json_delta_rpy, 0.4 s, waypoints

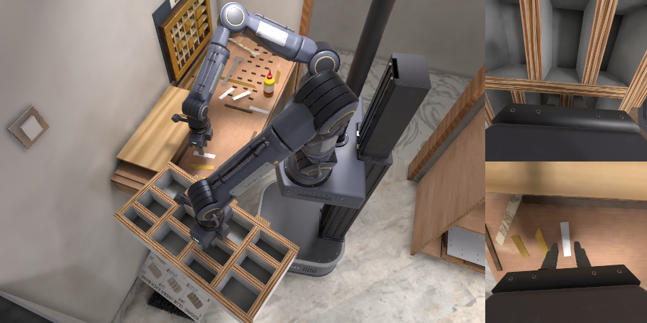R 456 67 877, 0 0 -100, -6 -100 0, 31. L 296 471 1043, 0 0 -100, -43 -90 0, 18. Base. Camera 151 770 1879, 12 -55 -83, -98 -19 -2

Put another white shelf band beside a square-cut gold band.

{"right": {"position": {"x": -0.3, "y": -0.9, "z": -31.9}, "rotation": {"roll": 0.3, "pitch": 0.4, "yaw": 0.1}}, "left": {"position": {"x": 0.5, "y": -0.1, "z": 5.9}, "rotation": {"roll": 0.1, "pitch": -0.9, "yaw": 0.0}, "grip": 0.00}, "base": {"forward": -0.1, "left": 0.0, "turn_left": 0.0}}
